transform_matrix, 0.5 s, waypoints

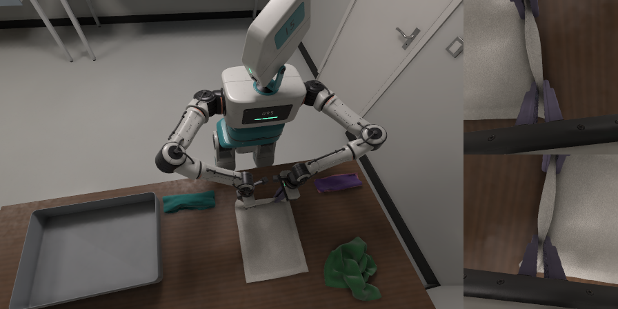R 394 -90 823, 5 17 -98, 100 1 6, 11. L 392 54 823, 6 -17 -98, -100 -1 -6, 10. Base. Camera 718 -305 1888, -49 15 -86, 19 98 6
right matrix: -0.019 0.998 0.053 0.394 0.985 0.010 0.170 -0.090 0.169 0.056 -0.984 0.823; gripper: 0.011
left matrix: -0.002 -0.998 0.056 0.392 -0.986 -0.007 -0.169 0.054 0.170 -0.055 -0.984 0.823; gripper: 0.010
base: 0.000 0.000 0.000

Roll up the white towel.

right matrix: 0.032 0.973 -0.230 0.385 0.985 0.009 0.174 -0.090 0.171 -0.232 -0.957 0.838; gripper: 0.006
left matrix: 0.046 -0.972 -0.229 0.382 -0.985 -0.007 -0.171 0.054 0.164 0.234 -0.958 0.838; gripper: 0.006
